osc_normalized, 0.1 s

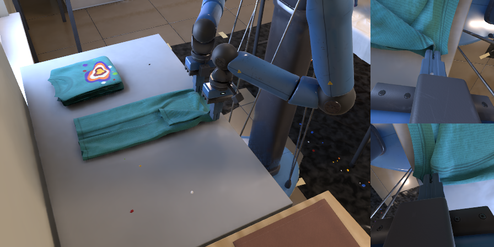R 197 -77 29, 8 0 -100, 99 -8 8, 3. L 210 73 27, 8 1 -100, -99 7 -8, 2. Base. Camera 663 793 832, -31 -64 -71, -90 43 0

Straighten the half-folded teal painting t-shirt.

[-0.003, -0.002, -0.008, 0.000, 0.000, 0.000, 1.00, -0.005, 0.002, -0.004, 0.000, 0.000, 0.000, 0.99, 0.000, 0.000, 0.000]
